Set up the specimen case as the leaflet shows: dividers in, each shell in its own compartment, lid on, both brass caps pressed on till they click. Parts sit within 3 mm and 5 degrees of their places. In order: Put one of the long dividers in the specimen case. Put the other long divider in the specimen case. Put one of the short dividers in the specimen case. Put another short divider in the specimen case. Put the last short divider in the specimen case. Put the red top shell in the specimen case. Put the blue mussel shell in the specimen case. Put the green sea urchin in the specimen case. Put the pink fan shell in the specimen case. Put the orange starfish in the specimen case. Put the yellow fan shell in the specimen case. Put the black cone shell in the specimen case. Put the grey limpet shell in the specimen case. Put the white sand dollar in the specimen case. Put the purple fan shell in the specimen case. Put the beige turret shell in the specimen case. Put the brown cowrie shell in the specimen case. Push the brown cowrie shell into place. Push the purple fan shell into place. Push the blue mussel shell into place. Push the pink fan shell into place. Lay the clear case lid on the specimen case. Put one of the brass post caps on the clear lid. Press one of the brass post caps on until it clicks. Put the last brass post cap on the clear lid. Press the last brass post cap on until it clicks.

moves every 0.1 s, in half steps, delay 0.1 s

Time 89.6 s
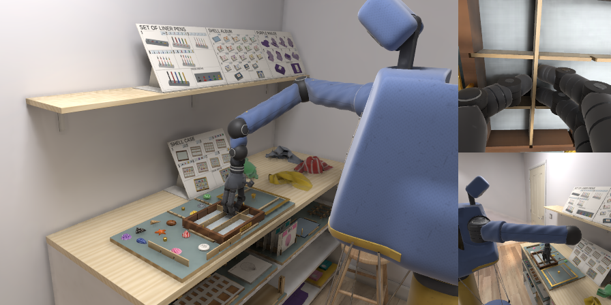C518 R511681612497600494438493422004t500485677i515512678m485512678e589557683

Rt500496500
hold
Rm500501500
hold
hold
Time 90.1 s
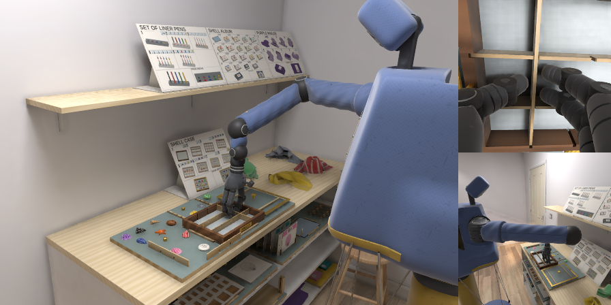C518 R511681612497600494438493422015t500481677i515518678m485518678e589557683

R500482497t500501500i500499500
R498466493
R491446478
R479436455
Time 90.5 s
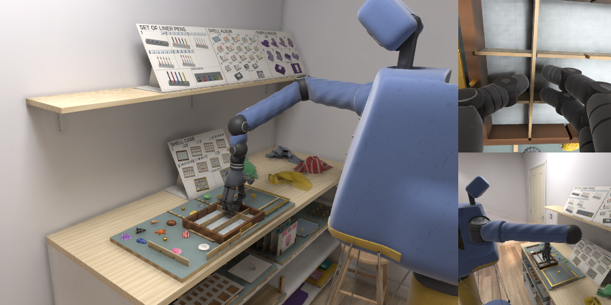C518 R511677611497600494438493422014t500481677i515518678m485518678e589555683

R462450424e436474471
R449478401e407490452
R441492388500498500500e399504441
R443498384e398514433
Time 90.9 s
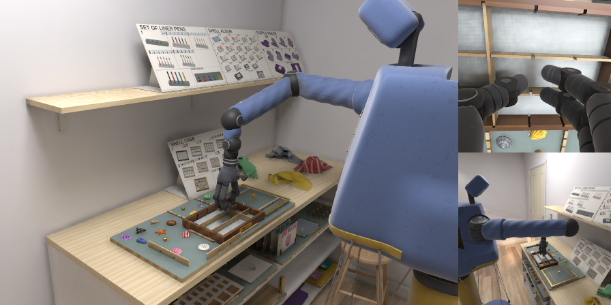C518 R502669594497600494438493422014t500481677i515517678m485518678e575550677

R443494387500498500500e401506430
R443494387
R443500384501500501500
R443500384
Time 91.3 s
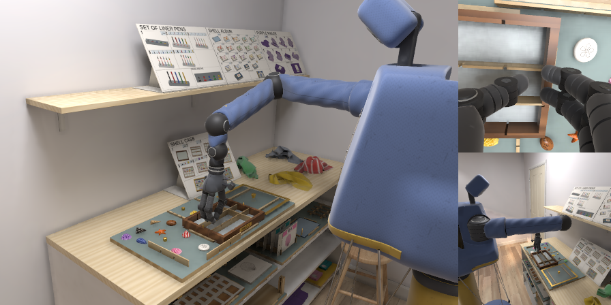C518 R489669570497600494439494421014t500481677i515517678m485518678e553551661

R441496385501498501500e415506410
R443498387
R443496387e422464397
R444496388500498503500e427462391
